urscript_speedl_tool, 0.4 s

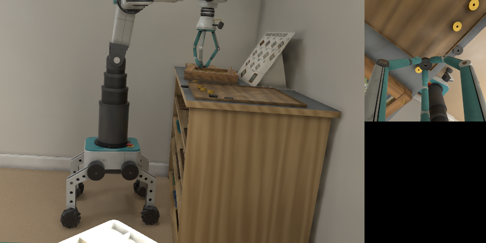R 101 124 1593, 1 100 -1, -97 0 -22, 24, tips 0 -16 198, 15 9 199, -20 11 199. Base. Camera 1016, 2 23 97, 100 -8 0

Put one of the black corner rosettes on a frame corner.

speedl(in_tool([-0.223, 0.016, 0.000, 0.00, 0.00, 0.00]), a=5)
rq_move(241)
set_thumb([0.000, 0.000, 0.000])
set_index([0.000, 0.003, 0.000])
set_middle([0.002, 0.003, -0.001])
set_base([0.000, 0.000, 0.000])
